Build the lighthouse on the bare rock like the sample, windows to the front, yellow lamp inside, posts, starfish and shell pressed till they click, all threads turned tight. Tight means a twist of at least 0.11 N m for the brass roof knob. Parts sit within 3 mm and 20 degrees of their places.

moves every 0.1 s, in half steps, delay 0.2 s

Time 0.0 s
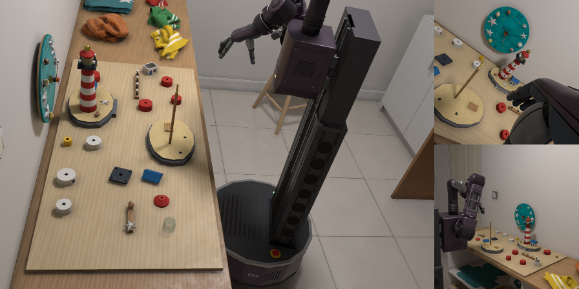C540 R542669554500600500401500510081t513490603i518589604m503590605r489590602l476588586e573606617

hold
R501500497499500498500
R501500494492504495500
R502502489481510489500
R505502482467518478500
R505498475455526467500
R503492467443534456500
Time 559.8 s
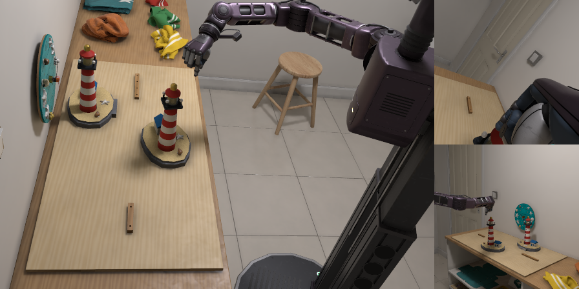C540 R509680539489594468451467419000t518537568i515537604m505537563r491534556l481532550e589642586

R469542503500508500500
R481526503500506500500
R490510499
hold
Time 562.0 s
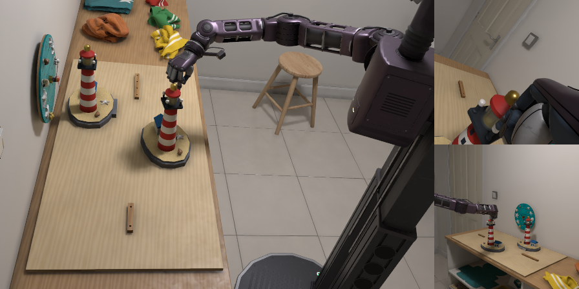C540 R500695540486594469445467424000t518537568i515538604m505537563r491534556l481532550e581650575

Ri499503501
hold
hold
hold
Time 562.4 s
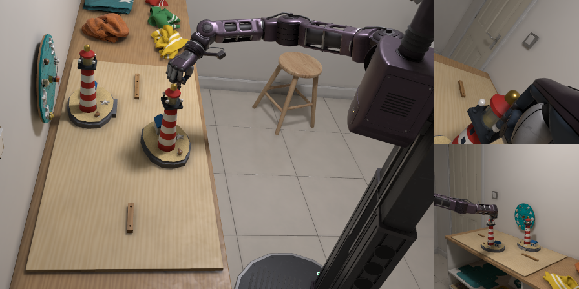C540 R500695540486594469445467424000t518537568i514541605m505537563r491534556l481532550e581650575

R499502498i500500499
R501492497i500499500
R502484499
R504476500
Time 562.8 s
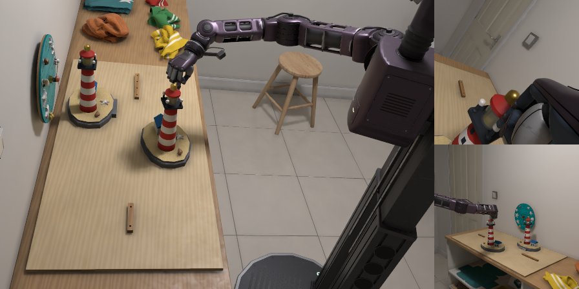C540 R500695540486594469445467424000t518537568i514541605m505537563r491534556l481532550e581650575

R506480498i500499500
R505490497i500499500
hold
hold
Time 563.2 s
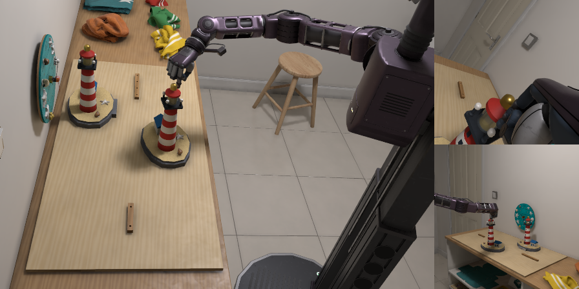C540 R500692541487594470444468423000t518537568i514541605m505537563r491534556l481532550e582648577

hold
hold
R501502497503500498500
R500506496508500495500
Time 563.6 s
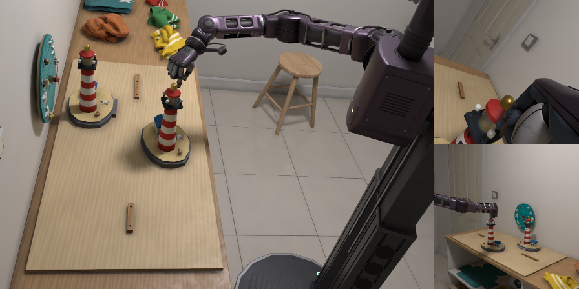C540 R500691540487594470444468423000t518537568i514540605m505537563r491534556l481532550e582648577

R498510494510500493500
R500514496508500495500
R501516497505500497500
R501514497
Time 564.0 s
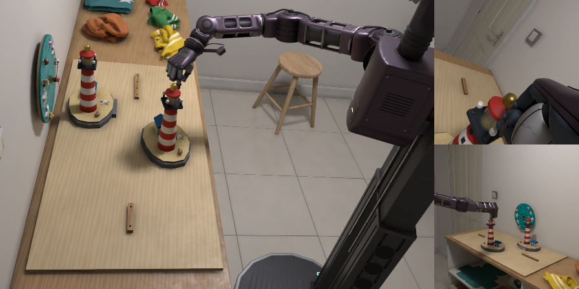C540 R500693540490596474444473422000t518537568i514540605m505537563r491534556l481532550e580647576

R502512496
R503514498
R502514499
hold
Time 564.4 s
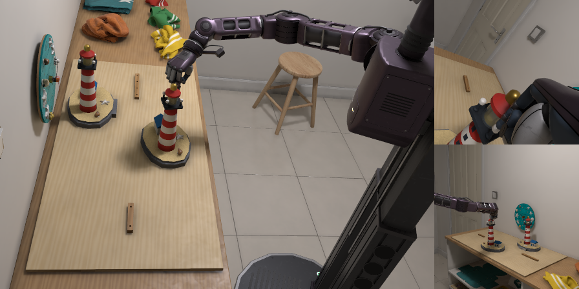C540 R500695540491596475443474422000t518537568i514540605m505537563r491534556l481532550e579648574

hold
hold
hold
hold
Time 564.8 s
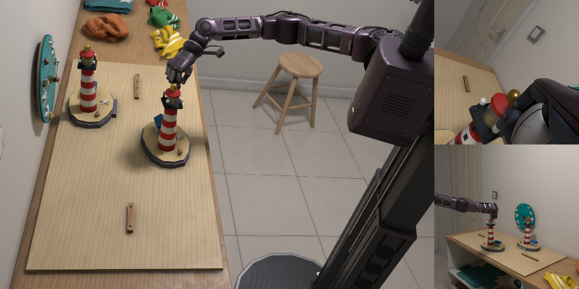C540 R499695540490596475443474422000t518537568i514540605m505537563r491534556l481532550e579648574

hold
hold
hold
hold
hold
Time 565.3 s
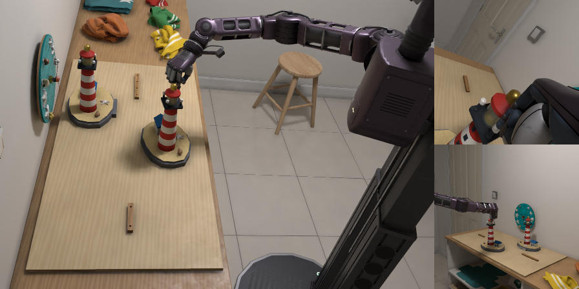C540 R499695540490596475443474422000t518537568i514540605m505537563r491534556l481532550e579648574

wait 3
R503516501
R503520501
hold
hold
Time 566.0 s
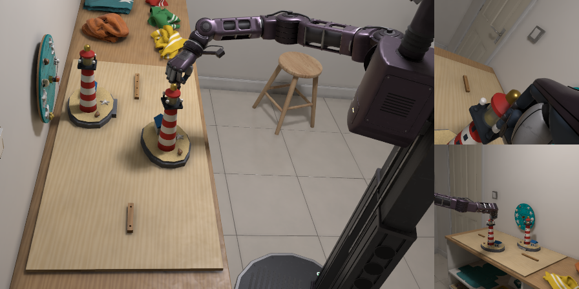C540 R500695540490596475443474422000t518537568i514541605m505537563r491534556l481532550e579648574

hold
R502522499
R503524501
hold
hold
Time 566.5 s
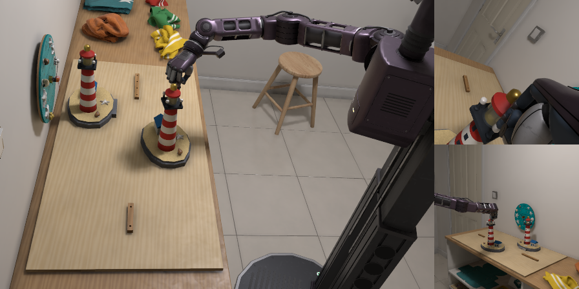C540 R500695540490596475443474422000t518537568i514541605m505537563r491534556l481532550e579648574

R502524499
hold
Ri500498499
R502520499
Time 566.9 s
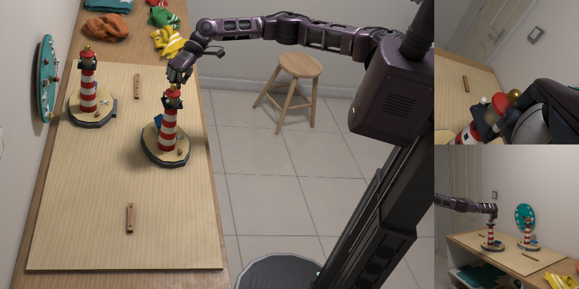C540 R500695540490596475443473422000t518537568i514541605m505537563r491534556l481532550e580649574

R502514499
R502502499i500500501
R501488497
R501480497i500499500
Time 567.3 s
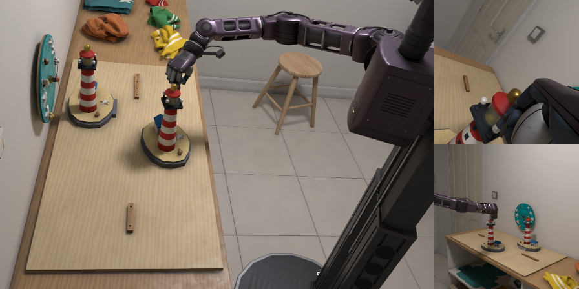C540 R500695540490596475443474422000t518537568i514541605m505537563r491534556l481532550e580648575

R502476496i500498499
R503480498i500499500
Ri500501500
R503496498
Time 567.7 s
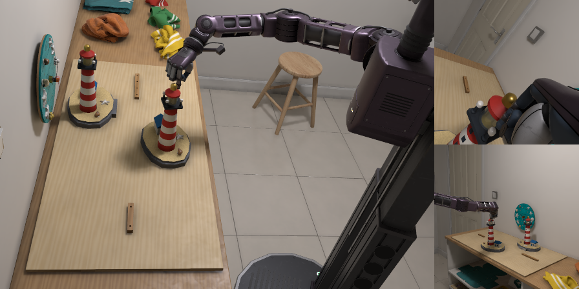C540 R500692540491597475443475422000t518537568i515539604m505537563r491534556l481532550e580647575

hold
Ri500499500
R502500499i500498500
R498506504500504500500i500499500
R495514510500512500500i500501500
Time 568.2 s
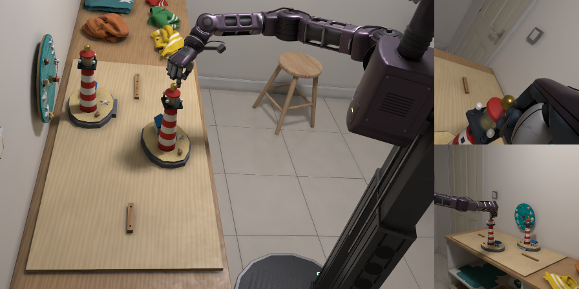C540 R500691540491596475443475422000t518537568i514540605m505537563r491534556l481532550e580646576

R489530524499522503500
R482542535499532503500e513516508
R483552540498538504500i500501501e511520510
R487556535498540504500
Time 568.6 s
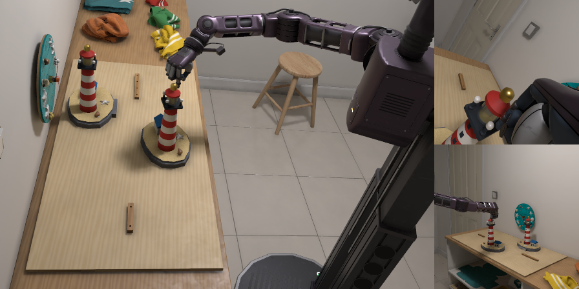C540 R498695544488596476436474428000t518537568i515538604m505537563r491534556l481532550e582649577

R496562527498540504500
R504564517499540503500
R512566507499542503500
R518566495499542503500
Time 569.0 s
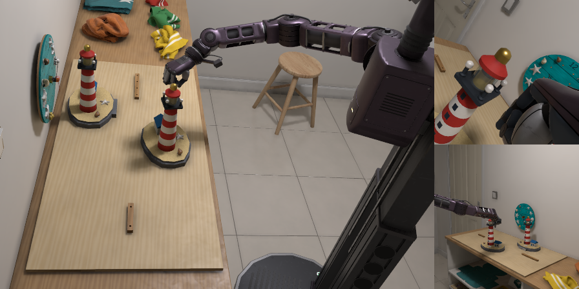C540 R495707551480596479419471448000t518537568i515540604m505537563r491534556l481532550e585653579

R524560485499536503500
R524552482498530504500e461440480
R525548486498530504500e455450467
R528558489500534504500e463478462
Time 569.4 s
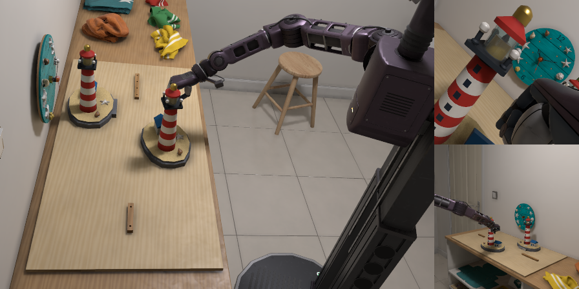C540 R498719551474595484410470469000t518537568i515540604m505537563r491534556l481532550e585651580

R531568489502540503500e474514464
R533570488502540503500e489540472
R532566487503538501500e500552478
R525550486503528501500e499542479
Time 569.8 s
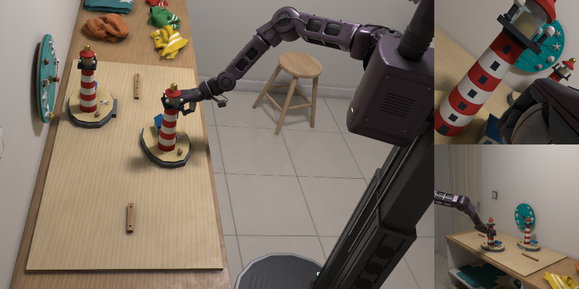C540 R503729548468594489406467490000t518537568i515540604m505537563r491534556l481532550e578646573

R515532490501518502500e494524480
R506514494
hold
hold
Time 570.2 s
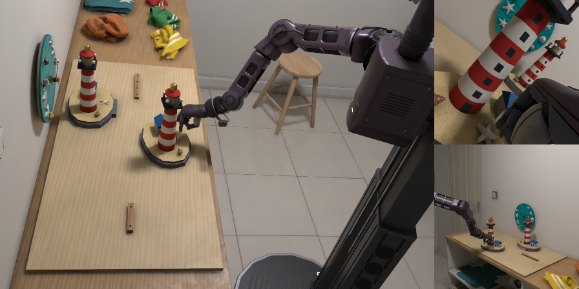C540 R507740546466594496406466508000t518537568i515540604m505537563r491534556l481532550e577654569

hold
R501506497
R500512496e505518497
R501518494e508524497
R501516497e510524501
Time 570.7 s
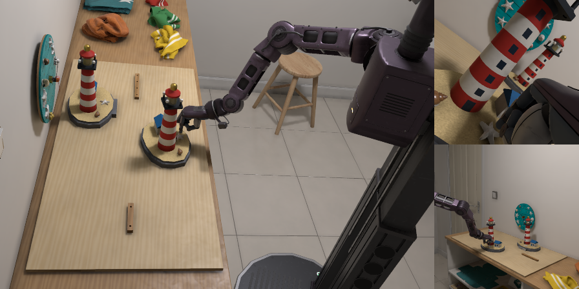C540 R507741546465594496407466509000t518537568i515540604m505537563r491534556l481532550e577655568

R501516497e513524501
R501518497i500499500e511524498
R501522497e509526496
R501528497501500497500i499500500e508526495
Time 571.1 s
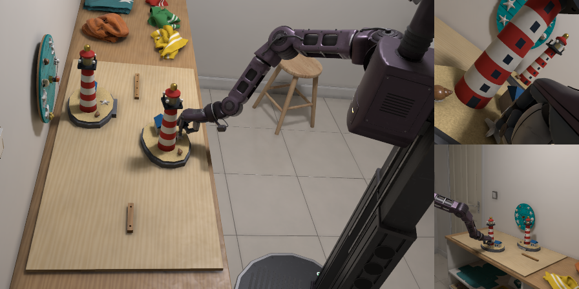C540 R507743546465594496407465509000t518537568i515539604m505537563r491534556l481532550e579658568

R502530499i499502501e510528493
R502532499e510528493
hold
hold
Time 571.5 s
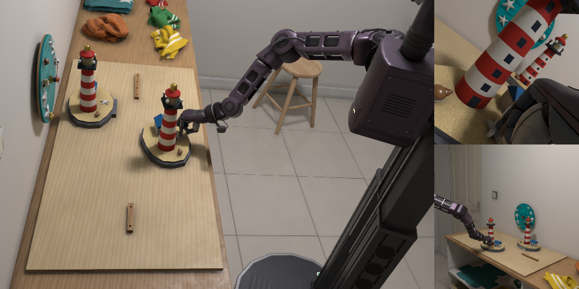C540 R507744546464593497407464510000t518537568i515539604m505537563r491534556l481532550e581662569

Ri499503501
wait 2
R502524499
R502516499i499504501e507508503
R500502500i499504501e509502511
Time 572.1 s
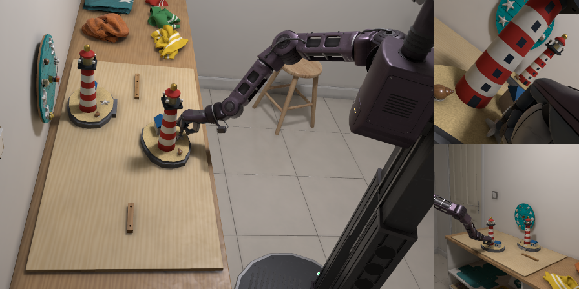C540 R507744546464593497407464509000t518537568i515538604m505537563r491534556l481532550e581662569

R499490498e502490511
R501482494499500498500i499505501e482466498
R503478498500500500500i499504501e466446484
R504482502i500502501e470456484
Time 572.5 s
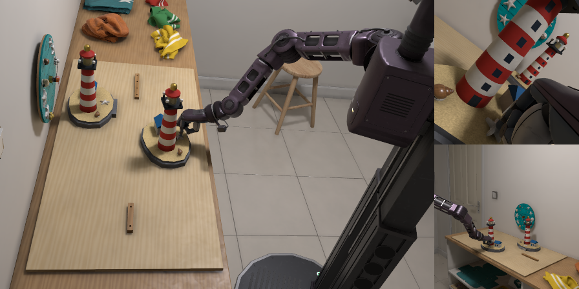C540 R507743546466594496406466509000t518537568i515540604m505537563r491534556l481532550e581659571

hold
Ri500500501
hold
hold
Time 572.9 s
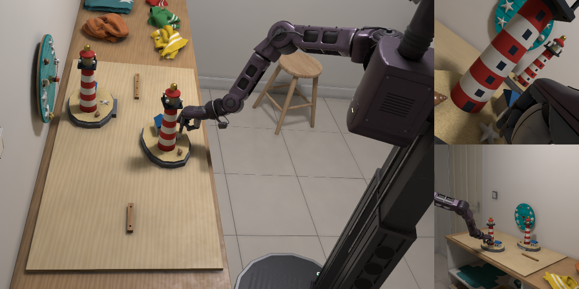C540 R508740546465594496407466509000t518537568i514541605m505537563r491534556l481532550e577654569

R515498493
R532500491500502500500e520508523
R562500489500504500500e553530552
R585498488500508500500e581546569
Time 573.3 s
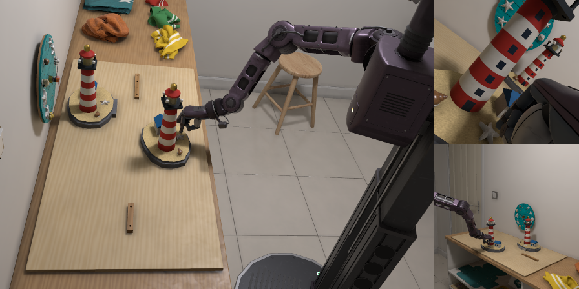C540 R508740546466594496406466509000t518537568i515540604m505537563r491534556l481532550e577654569

R605494485501508502500e582540564
R614496481501510502500e575534549
R610496474500510500500e562532534
R595498470500512500500e555536522
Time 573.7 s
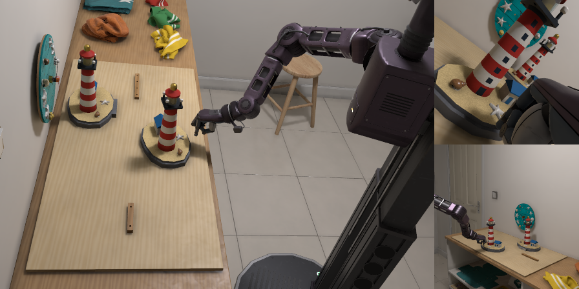C540 R526740544465594498407466514000t518537568i515540604m505537563r491534556l481532550e593661582

R563498464500512500500e537540502
R523498461500512500500e519542485
R472498456500512500500e497544466
R432496454500512500500e506568451
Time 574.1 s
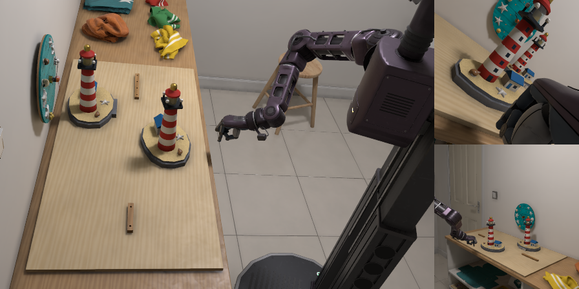C540 R542739538465594501409466522000t518537568i515540604m505537563r491534556l481532550e601669583

R404496455500510500500e525594432
R396498465500510500500e524598415
R399500473501510502500e501574406
R403498472501508502500e477544410
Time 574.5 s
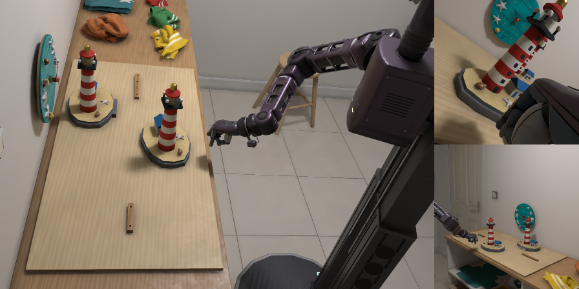C540 R531739530466594503410466528000t518537568i515540604m505537563r491534556l481532550e602680575

R424498475501506502500e469520430
R448498482e473506455
R475498490e486502478
hold
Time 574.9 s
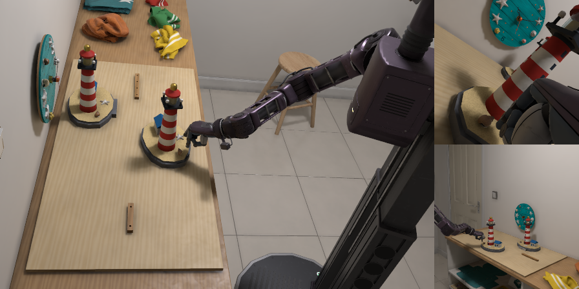C540 R511739525467594506412467533000t518537568i515540604m505537563r491534556l481532550e598690557

R499498498
hold
hold
hold
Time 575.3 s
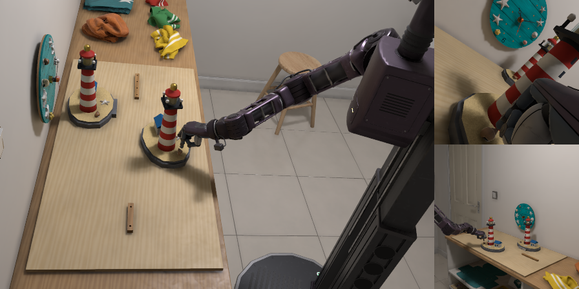C540 R509739525466594506412466533000t518537568i515540604m505537563r491534556l481532550e597690556

R499506498
R497514499
R497518499
R497518499
R499516498
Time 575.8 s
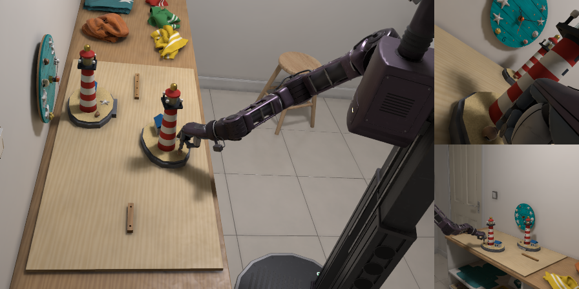C540 R509741525466594506412466533000t518537568i515540604m505537563r491534556l481532550e597691555

R501516497
R502520499
R502524499
R502526499
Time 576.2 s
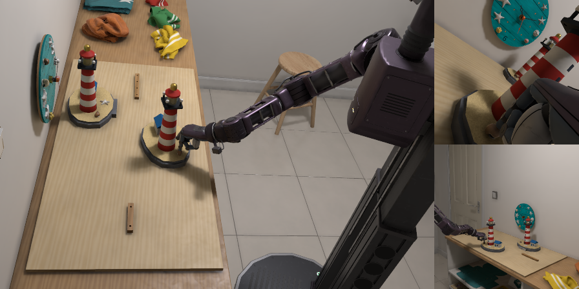C540 R508742525465593506412465533000t518537568i514541605m505537563r491534556l481532550e597691554

R501530497
hold
hold
hold
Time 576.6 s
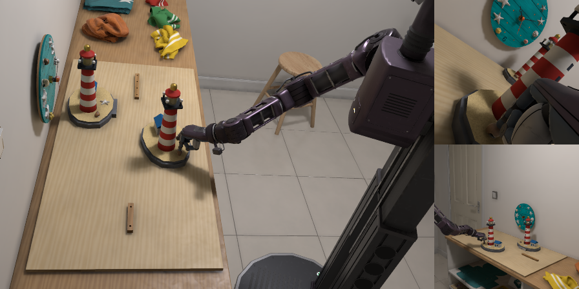C540 R509743525464593506413464533000t518537568i514541605m505537563r491534556l481532550e597691553

R500522500
R500512500
R500500500
R500488500
R502480499499500498500i500499500
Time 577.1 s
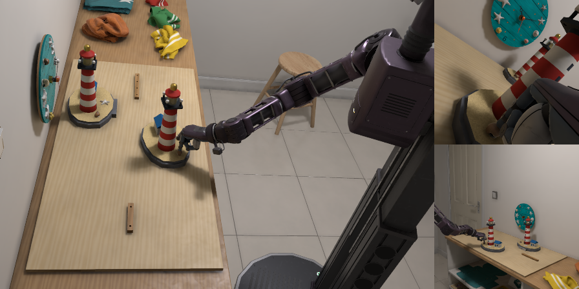C540 R509742525465593506412465533000t518537568i514541605m505537563r491534556l481532550e597691553

R505478497
R506484498
hold
hold
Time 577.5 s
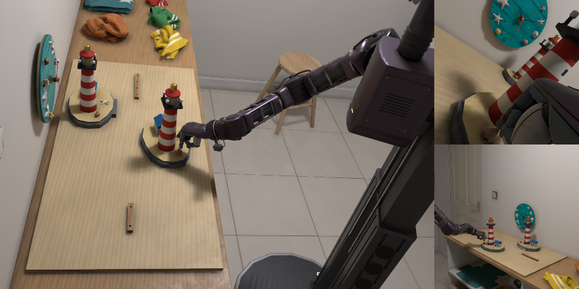C540 R509739525466594506412466533000t518537568i514540605m505537563r491534556l481532550e598691555

R501500497
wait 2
R511494491
R524488485
R546474472e528516506
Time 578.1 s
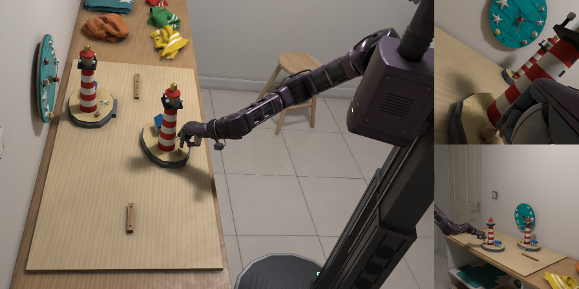C540 R509739525466594506412466533000t518537568i514540605m505537563r491534556l481532550e598690556

R560460464e544530495
R553442468e546532487
R531426482e533526481
R498410501e511514476
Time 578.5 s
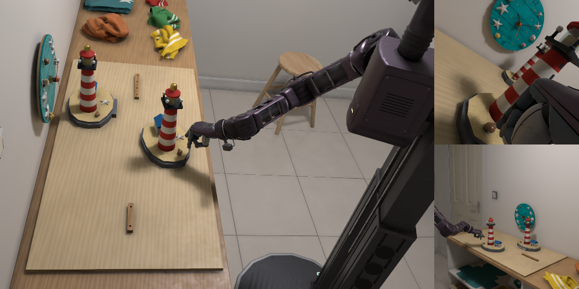C540 R517734521466594505412466533000t518537568i514540605m505537563r491534556l481532550e603693556

R473398513499500498500e498516453
R458392523e491520420
R455392527e480516396
R456392528e461500396
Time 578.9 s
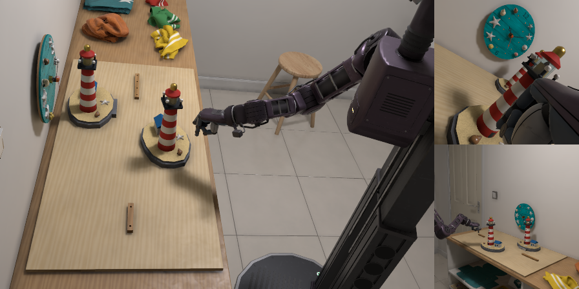C540 R518717520466594505412467533000t518537568i514540605m505537563r491534556l481532550e607697551

R458396527e446482413
R460410523e444472432
R469430518e453472438
R479464511502502499500
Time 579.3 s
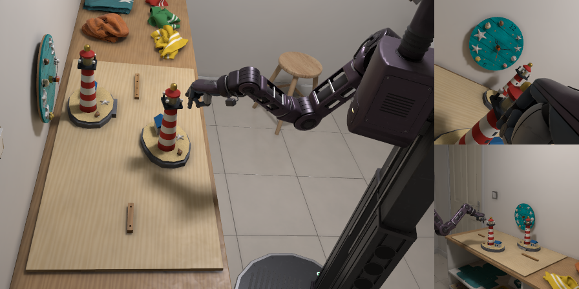C540 R509694526467594504412467533000t518537568i514540605m505537563r491534556l481532550e597697530

R487494506
R495518503e504502517
R498528501e511508521
R502520499
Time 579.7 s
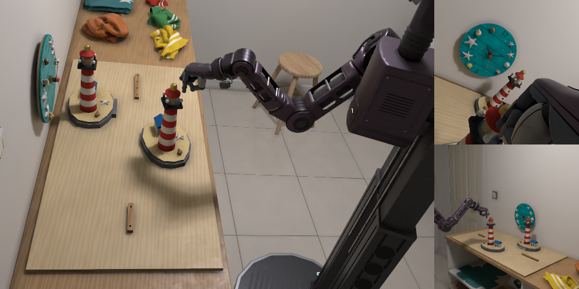C540 R504688529468595505412468534000t518537568i514540605m505537563r491534556l481532550e594694526

hold
R501500497
hold
hold
